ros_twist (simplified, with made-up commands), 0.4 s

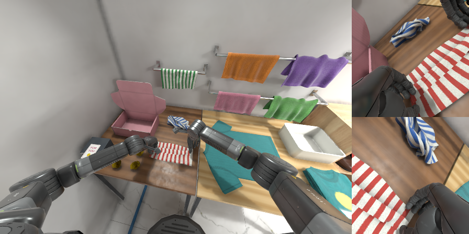R 502 -15 786, -34 -2 -94, 94 4 -35, 32, tips 15 23 125, 21 70 125, 4 70 126, -12 71 122, -28 72 110. L 461 204 787, 0 0 -100, -99 17 0, 19, tips 15 -30 124, 21 -64 125, 4 -64 125, -13 -64 122, -28 -66 109. Base. Head 8 42. Camera 81 13 1436, 72 10 -68, 14 -99 0

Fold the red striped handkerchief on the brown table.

right_twist: {linear: {x: -0.002, y: 0.002, z: 0.004}, angular: {x: 0.00, y: -0.04, z: 0.00}}
right_gripper: {position: 0.024}
right_thumb: {thumb_x: 0.000, thumb_y: 0.013, thumb_z: 0.001}
right_index: {index_x: 0.000, index_y: -0.011, index_z: 0.000}
right_middle: {middle_x: 0.000, middle_y: -0.015, middle_z: 0.000}
right_ring: {ring_x: 0.000, ring_y: -0.013, ring_z: 0.000}
right_little: {little_x: -0.001, little_y: -0.012, little_z: 0.001}
left_twist: {linear: {x: -0.002, y: 0.000, z: -0.001}, angular: {x: 0.01, y: -0.01, z: 0.00}}
left_gripper: {position: 0.019}
left_thumb: {thumb_x: 0.000, thumb_y: 0.000, thumb_z: 0.000}
left_index: {index_x: 0.000, index_y: 0.000, index_z: 0.000}
left_middle: {middle_x: 0.000, middle_y: 0.000, middle_z: 0.000}
left_ring: {ring_x: 0.000, ring_y: 0.000, ring_z: 0.000}
left_little: {little_x: 0.000, little_y: 0.000, little_z: 0.000}
cmd_vel: {linear: {x: 0.000, y: 0.000}, angular: {z: 0.000}}
head: {pan: 0.00, tilt: 0.00}
